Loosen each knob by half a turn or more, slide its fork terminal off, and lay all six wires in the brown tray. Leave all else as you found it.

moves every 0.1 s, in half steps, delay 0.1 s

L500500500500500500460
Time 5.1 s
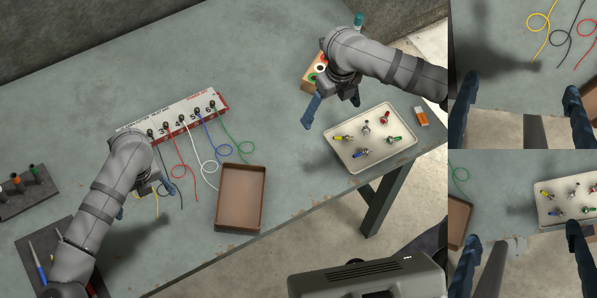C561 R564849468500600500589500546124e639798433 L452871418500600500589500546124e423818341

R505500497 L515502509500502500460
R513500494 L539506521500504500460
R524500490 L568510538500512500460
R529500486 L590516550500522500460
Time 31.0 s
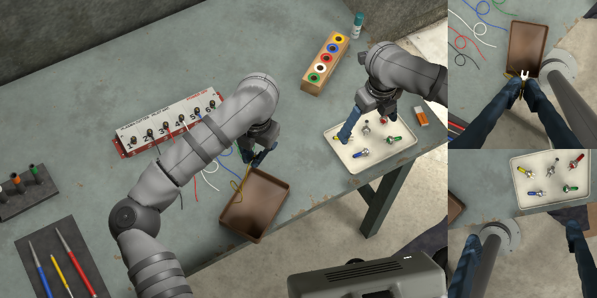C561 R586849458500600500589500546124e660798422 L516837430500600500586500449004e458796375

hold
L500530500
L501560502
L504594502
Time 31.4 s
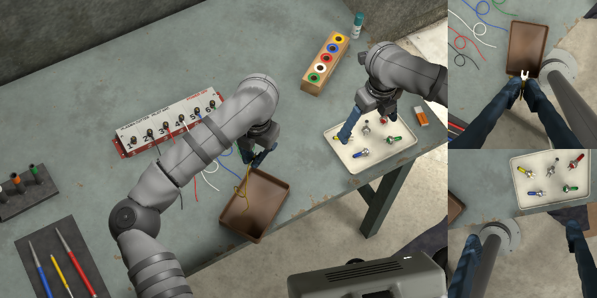C561 R586849458500600500589500546124e660798422 L516840430500600500586500449004e458797375

L509612506e509594499
L516622514e522604501
L523624521501498502500e536606501
L526622531
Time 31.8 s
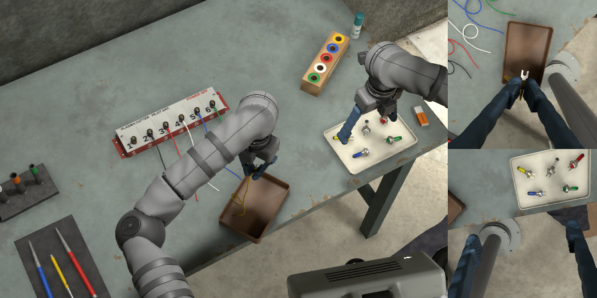C561 R586849458500600500589500546124e660798422 L518858431500600499586499449004e459811375

L528618537
L523620537
L517620534
L507620526e542582483
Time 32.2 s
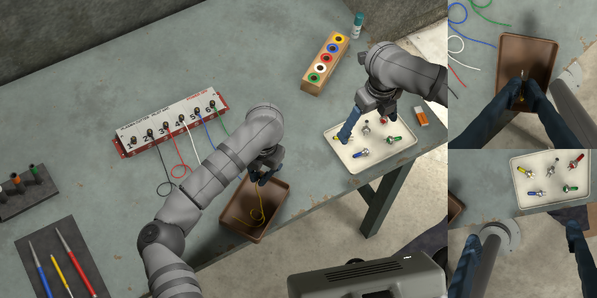C561 R586849458500600500589500546124e660798422 L522878437500600499586500450004e468826375

L499612517e531576478
L495594510
L492572505503498501500
L495544503
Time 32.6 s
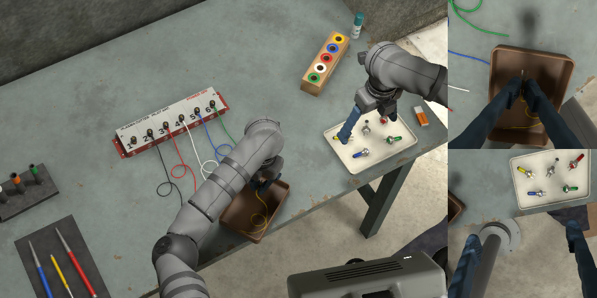C561 R586849458500600500589500546124e660798422 L522896440500600499586500450004e474838373

hold
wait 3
L500500500500500500527
hold
hold
